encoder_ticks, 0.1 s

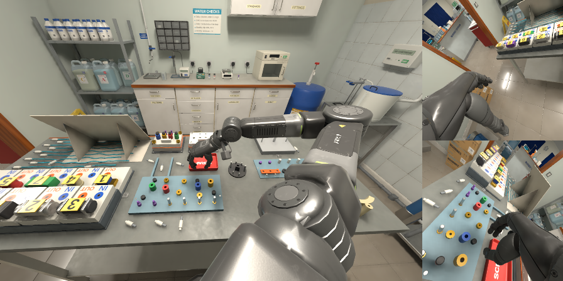R joints 50 97 -60 126 91 -38 -10, 354 -339 118, 7 -1 -100, 78 62 5, 32, tips 15 23 124, 24 70 125, 7 70 125, -10 40 66, -21 39 60. L joints 74 102 -23 100 103 -102 5, 259 522 423, 0 0 -100, -100 0 0, 96, tips 15 12 123, 21 -106 124, 4 -106 125, -13 -107 122, -28 -104 102. Torso joints 321. Base. Head -48 38. Camera 57 -64 575, 52 -59 -62, -74 -67 2
2612,3148,1362,3485,3081,1613,1929,32,15,23,124,24,70,125,7,70,125,-10,40,66,-21,39,60,2892,3214,1792,3187,3216,886,2109,96,15,12,123,21,-106,124,4,-106,125,-13,-107,122,-28,-104,102,321,0,0,2048,1500,2475

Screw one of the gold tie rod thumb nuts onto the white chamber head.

2616,3139,1369,3494,3179,1574,1786,32,15,24,124,24,69,125,7,70,125,-10,40,66,-21,39,60,2892,3214,1792,3187,3216,886,2109,96,15,12,123,21,-106,124,4,-106,125,-13,-107,122,-28,-104,102,321,0,0,2048,1500,2475
